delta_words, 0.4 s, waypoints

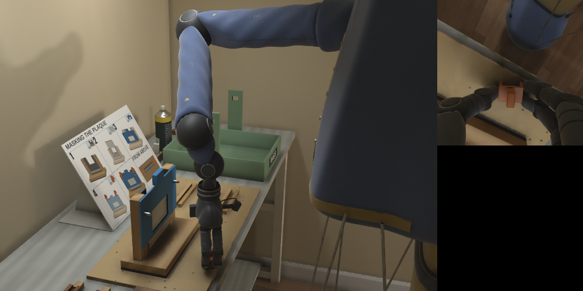R -21 798 1210, 0 100 0, 16 0 -99, 37, tips 0 -29 177, 15 30 179, -15 30 178. Camera 843, 0 37 93, 100 -1 0

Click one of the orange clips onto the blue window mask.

R right 0 close 17t500514495i500489497m500489497
